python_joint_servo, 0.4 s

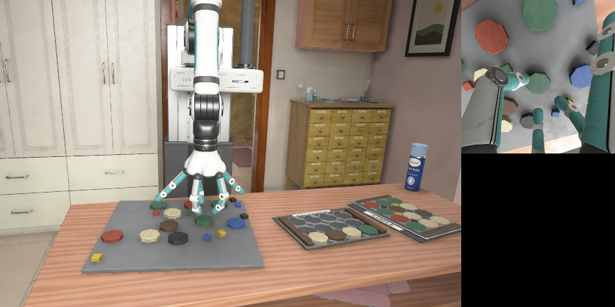R joints 1 53 108 0 19 -11, 537 -6 59, 0 0 -100, 98 19 0, 54, tips 0 -35 147, 112 -37 130, 21 29 147, -21 29 146, -112 -37 130. Torso joints 861. Base. Camera 1347 -52 412, -96 13 -26, 13 99 4
arm.servo_j([0.012, 0.934, 1.877, -0.008, 0.327, -0.196])
arm.gripper.move(0.054)
arm.move_thumb(0.000, -0.035, 0.147)
arm.move_index(0.112, -0.037, 0.130)
arm.move_middle(0.021, 0.029, 0.147)
arm.move_ring(-0.021, 0.029, 0.146)
arm.move_little(-0.112, -0.037, 0.130)
torso.move(0.861)
base.move(0.000, 0.000, 0.000)

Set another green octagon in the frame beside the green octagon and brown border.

arm.servo_j([0.011, 1.013, 1.836, -0.009, 0.289, -0.193])
arm.move_index(0.112, -0.036, 0.130)
arm.move_little(-0.112, -0.036, 0.130)
